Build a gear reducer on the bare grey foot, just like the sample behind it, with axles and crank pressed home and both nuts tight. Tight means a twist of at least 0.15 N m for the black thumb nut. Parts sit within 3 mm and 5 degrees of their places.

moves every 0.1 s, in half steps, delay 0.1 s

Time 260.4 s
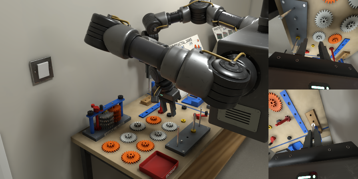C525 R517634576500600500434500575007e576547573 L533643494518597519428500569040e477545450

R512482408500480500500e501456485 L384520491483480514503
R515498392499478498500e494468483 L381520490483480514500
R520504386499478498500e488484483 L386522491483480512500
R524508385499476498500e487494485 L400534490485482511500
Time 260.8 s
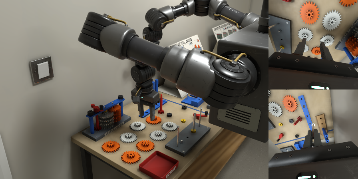C525 R520628559500600501425499567007e577538570 L509647492507599509419500558044e474544444

R529508388498478501500e484496482 L420548494487484511500
R533506388498478501500 L448554496492490507500
R540504390500478500500 L477550499497496503504
R545502393500480500500 L494532500
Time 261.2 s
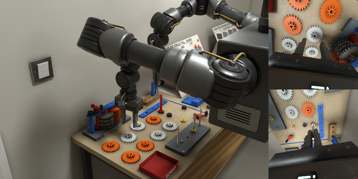C525 R526630537500600500416500554007e574537567 L492655490501600500413501549044e473549444

R552502395499482498500 L500514500
R556500400497482499500
R559500403497482499500 L502500499500500500497
R560500401498482501500
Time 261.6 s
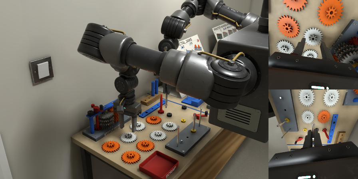C525 R536630516500600501409500542007e569536561 L491660490500600500413500549048e473552445

R560502401500482500500e460490441
R559506403499482498500e457492432
R555516411499484498500
R544540429499488498500
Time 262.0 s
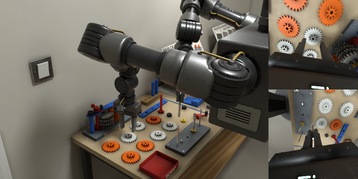C525 R548631497500600500405499530007e562535550 L491660490500600500413500549045e473552445

R529560453500492500500
R513564477
R504554492
R502534499
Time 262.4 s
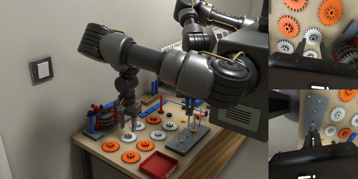C525 R555641486500600501403500524007e554543540 L491660490500600500413500549045e473552445

hold
R500502500
hold
hold
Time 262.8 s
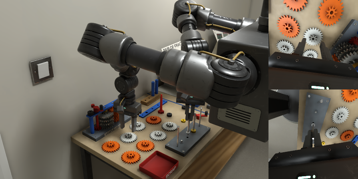C525 R555645486500600500403500524007e553547539 L491660490500600500413500549045e473552445

hold
R501510502
R503520503
R503524501
